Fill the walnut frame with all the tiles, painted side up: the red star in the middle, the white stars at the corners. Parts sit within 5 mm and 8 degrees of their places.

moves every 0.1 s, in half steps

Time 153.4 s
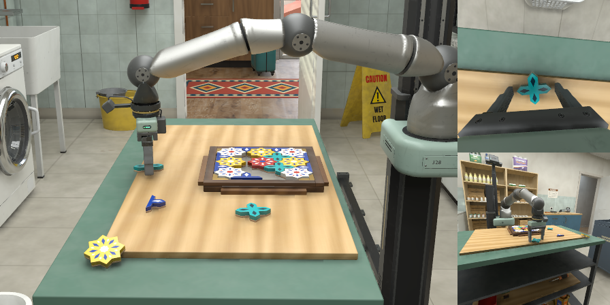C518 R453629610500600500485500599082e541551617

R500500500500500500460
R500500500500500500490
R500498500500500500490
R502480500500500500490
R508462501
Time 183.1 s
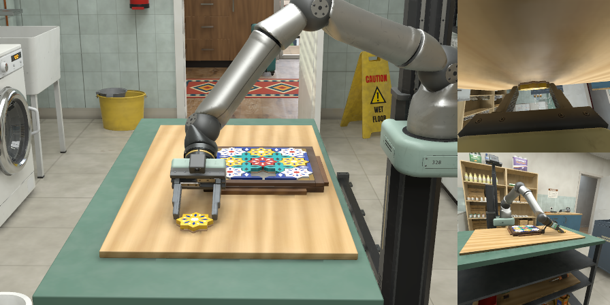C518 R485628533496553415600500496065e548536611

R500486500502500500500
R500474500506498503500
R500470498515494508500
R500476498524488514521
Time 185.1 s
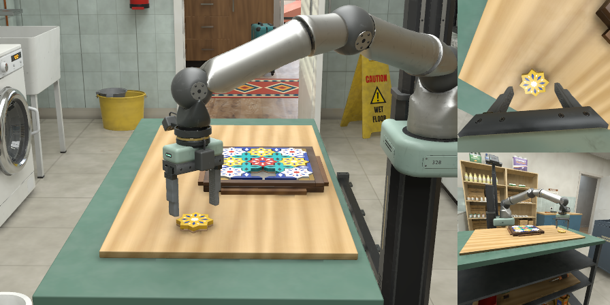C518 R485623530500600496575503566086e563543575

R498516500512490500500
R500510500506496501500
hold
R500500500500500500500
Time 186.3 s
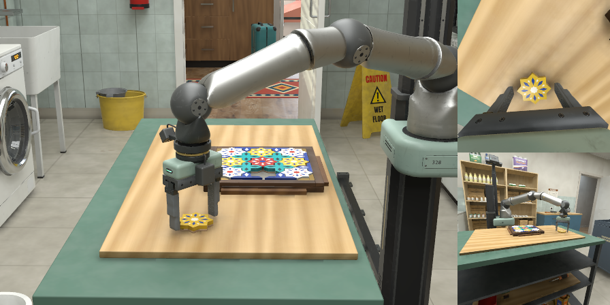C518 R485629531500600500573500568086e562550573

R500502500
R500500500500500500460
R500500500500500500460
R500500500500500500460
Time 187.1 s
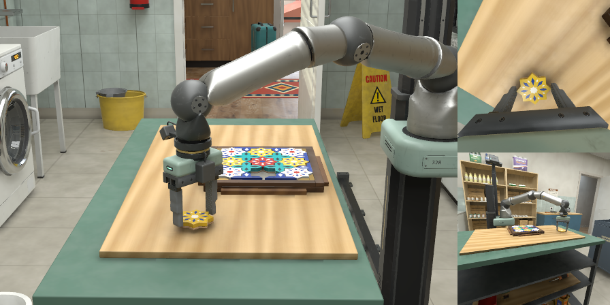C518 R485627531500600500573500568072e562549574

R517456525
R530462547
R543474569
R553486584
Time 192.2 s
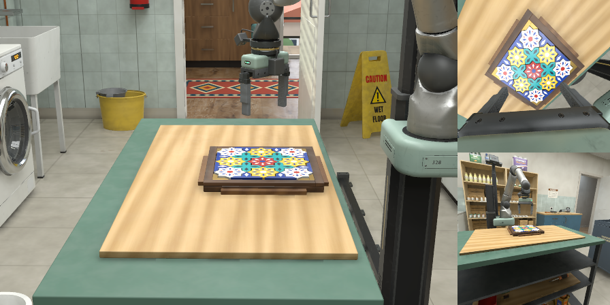C518 R522593606500600499573500569110e600487611

hold
hold
hold
hold
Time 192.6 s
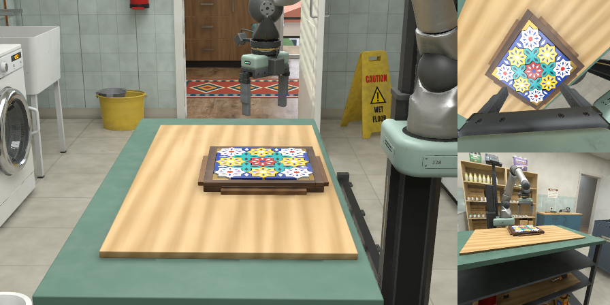C518 R522593606500600500572500569110e600487611

done
